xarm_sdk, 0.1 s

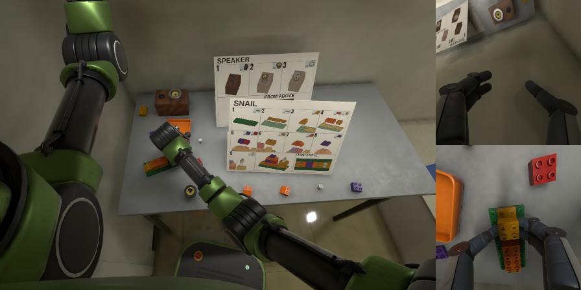R 460 275 790, -4 -3 -100, -82 -56 5, 25, tips 0 -21 144, 12 21 146, -12 21 146. L 735 458 1337, 46 -14 -88, 17 98 -7, 56, tips 0 37 146, 12 -36 147, -12 -36 147. Base. Head 12 59. Camera 100 16 1560, 50 11 -86, 21 -98 0
right.set_servo_cartesian([460.2, 274.7, 790.5, 177.1, -0.2, -55.7])
right.set_gripper_position(166)
right.move_thumb(0.0, -20.8, 143.7)
right.move_index(11.5, 20.8, 146.1)
right.move_middle(-11.5, 21.1, 146.3)
left.set_servo_cartesian([735.4, 458.0, 1337.1, -175.5, 28.2, 172.2])
left.set_gripper_position(376)
left.move_thumb(0.0, 37.0, 145.5)
left.move_index(11.5, -35.9, 146.9)
left.move_middle(-11.5, -35.7, 146.8)
base.move(0.0, 0.0, 0.0)
head.move(11.9, 59.0)

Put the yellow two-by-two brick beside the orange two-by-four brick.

right.set_servo_cartesian([460.2, 274.3, 780.6, 176.9, -0.2, -55.7])
right.set_gripper_position(68)
right.move_thumb(0.0, 8.1, 129.7)
right.move_index(11.5, -7.1, 133.3)
right.move_middle(-11.5, -5.5, 134.9)
left.set_servo_cartesian([736.1, 458.5, 1336.4, -175.4, 28.1, 172.2])
left.set_gripper_position(375)
left.move_thumb(0.0, 36.7, 146.1)
left.move_index(11.5, -36.4, 146.9)
left.move_middle(-11.5, -36.2, 146.9)
base.move(-0.1, 0.1, 0.0)
head.move(11.8, 59.0)
